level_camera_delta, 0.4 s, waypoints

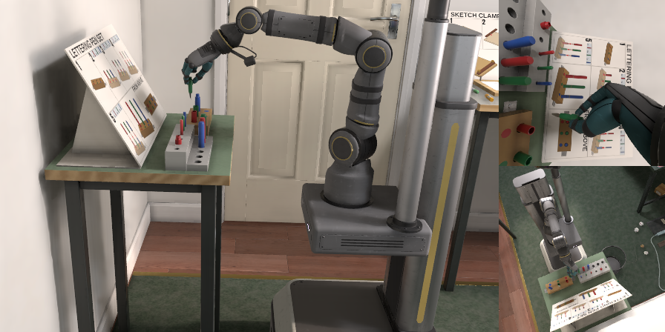R -139 319 1396, -34 82 46, -82 -2 -57, 3, tips 13 28 104, 13 50 105, 6 37 55. Base. Camera 472, 1 37 93, 100 -4 0

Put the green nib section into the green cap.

R506530588500500499497t501507498i501493498m500500501 B500500500
